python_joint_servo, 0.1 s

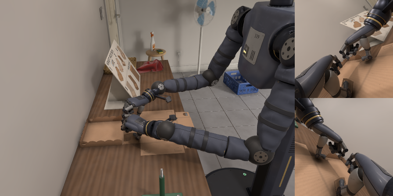R joints 18 10 -26 84 54 -26 -40, 618 -11 36, 48 38 -79, 58 54 61, 29, tips 16 16 107, 16 78 108, 6 43 74, -10 40 66, -22 39 60. L joints 13 10 -18 89 49 -29 -39, 614 59 36, 51 -33 -79, -64 48 -61, 29, tips 16 -16 107, 16 -78 108, 6 -43 75, -10 -40 66, -21 -39 60. Torso joints 740. Base. Camera 497 826 636, 3 -87 -50, -100 -1 -5
right.servo_j([0.318, 0.181, -0.457, 1.459, 0.943, -0.462, -0.705])
right.gripper.move(0.029)
right.move_thumb(0.016, 0.016, 0.107)
right.move_index(0.016, 0.078, 0.108)
right.move_middle(0.006, 0.043, 0.074)
right.move_ring(-0.010, 0.040, 0.066)
right.move_little(-0.022, 0.039, 0.060)
left.servo_j([0.221, 0.169, -0.313, 1.546, 0.860, -0.506, -0.689])
left.gripper.move(0.029)
left.move_thumb(0.016, -0.016, 0.107)
left.move_index(0.016, -0.078, 0.108)
left.move_middle(0.006, -0.043, 0.075)
left.move_ring(-0.010, -0.040, 0.066)
left.move_little(-0.021, -0.039, 0.060)
torso.move(0.740)
base.move(0.000, 0.000, 0.000)

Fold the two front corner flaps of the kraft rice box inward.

right.servo_j([0.396, 0.291, -0.553, 1.435, 1.254, -0.493, -0.934])
right.move_middle(0.007, 0.043, 0.073)
right.move_ring(-0.010, 0.041, 0.066)
right.move_little(-0.021, 0.039, 0.060)
left.servo_j([0.295, 0.315, -0.429, 1.526, 1.153, -0.507, -0.866])
left.move_index(0.016, -0.077, 0.107)
left.move_middle(0.006, -0.043, 0.074)
